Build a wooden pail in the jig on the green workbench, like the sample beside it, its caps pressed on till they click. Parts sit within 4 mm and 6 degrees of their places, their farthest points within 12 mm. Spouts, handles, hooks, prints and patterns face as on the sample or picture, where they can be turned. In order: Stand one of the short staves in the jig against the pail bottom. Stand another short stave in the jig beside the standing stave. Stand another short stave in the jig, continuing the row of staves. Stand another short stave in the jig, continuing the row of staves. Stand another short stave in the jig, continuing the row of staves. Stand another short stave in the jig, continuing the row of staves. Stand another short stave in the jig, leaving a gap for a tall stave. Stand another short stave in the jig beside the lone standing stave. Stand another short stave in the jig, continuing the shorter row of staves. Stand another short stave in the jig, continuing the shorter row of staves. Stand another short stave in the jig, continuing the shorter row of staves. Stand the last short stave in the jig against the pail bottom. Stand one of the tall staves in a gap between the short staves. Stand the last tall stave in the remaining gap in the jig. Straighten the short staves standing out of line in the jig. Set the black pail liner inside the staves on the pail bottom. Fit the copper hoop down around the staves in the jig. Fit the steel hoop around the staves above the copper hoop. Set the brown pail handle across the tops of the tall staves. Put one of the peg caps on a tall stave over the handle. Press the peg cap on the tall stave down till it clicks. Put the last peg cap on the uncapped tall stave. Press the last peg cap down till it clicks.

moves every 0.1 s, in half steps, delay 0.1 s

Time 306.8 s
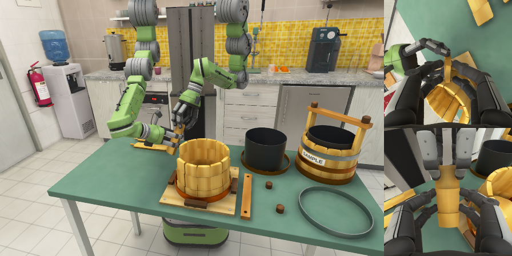C525 R478606451565550557566500425038t518473646i518527646m482527646r482473646e443540484 L485594457462586466565551556013t519514647i518485647m482483647r482516647e557565534

Lt500499500i500506500m500505500r500495500
Lt500500499i500501499m500505500r500495500
Lt500496498i500505498m500502499r500498499
Lt500491497i500509496m500506497r500493497
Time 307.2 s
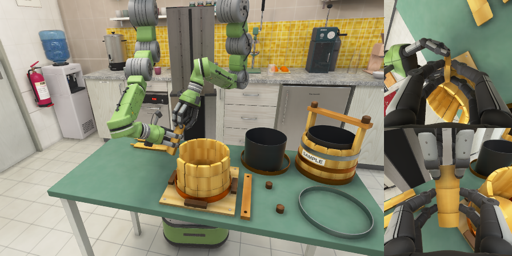C525 R478606451565550557566500425038t518473646i518527646m482527646r482473646e443540484 L485594458462586466565551556010t519513647i518487648m482488647r482513648e557565534

Lt500488496i500514494m500510495r500488494
Lt500488495i500517493m500513494r500486494
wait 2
Rt500504499i500494499m500494499r500507499 Lr500488495
Rt500499500i500499500m500499500r500501500
Ri500501500m500501500r500499500
Rt500498500i500502500m500502500r500498500
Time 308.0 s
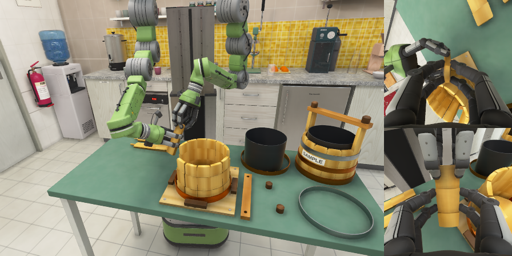C525 R478606451565550557566500425040t518472646i518528647m482528646r482472647e443540484 L485594458462586466565551556007t519510647i518488647m482488646r482511646e557565534

Rt500498500i500502500m500502500r500498500
Rt500497500i500503500m500502500r500497500
Rt500498500m500502500
hold
R491492496t500499500
R478482482i500501500m500501500r500499500e490488482
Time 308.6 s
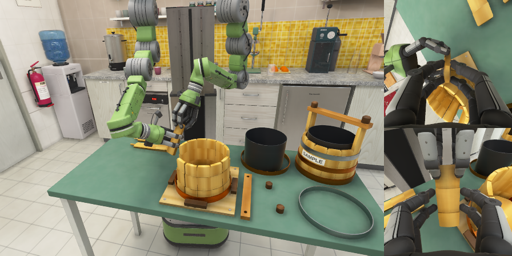C525 R478606451565550557566500425047t518468646i518531647m482531646r482469647e443540484 L485594458462586466565551556007t519510647i518488647m482488646r482511646e557565534

R466474477494498499500e485486481
R463476482485492497500e488488492
R466486495470482494500
R472498514455472491500
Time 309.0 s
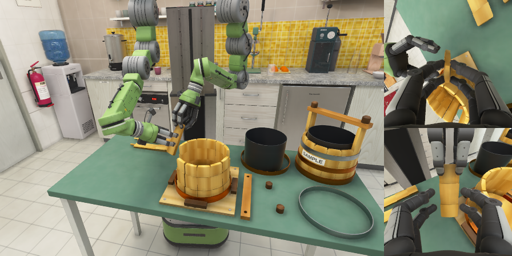C525 R472602447564552556568496427048t518468646i518532647m482532646r482468647e440537482 L485594457462586466565551556007t519510647i518488647m482488646r482511646e557565534

R476504530444462490500e509518570
R477508536439454491500e511512576 L501498504
R475510536437450491500e513506577 L506498507
R475510536441446493500e513508577 L516500515
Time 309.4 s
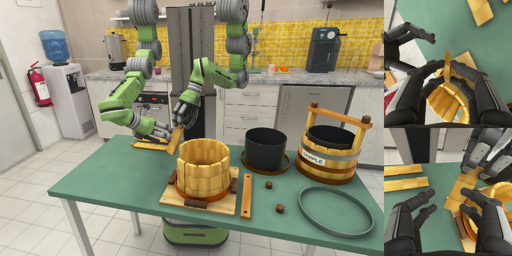C525 R466603451555568548582467453048t518468646i518532647m482532646r482468647e442540495 L485594458462586466565551556007t519510647i518488647m482488646r482511646e557565534

R475510534444442496500e513510577 L515500511502502498500
R477510534447440499500e513522579 L500500498503506493500
R475510534449436501500e512532581 L476498475503512487500
R473512535452434504500 L455498455505518478500
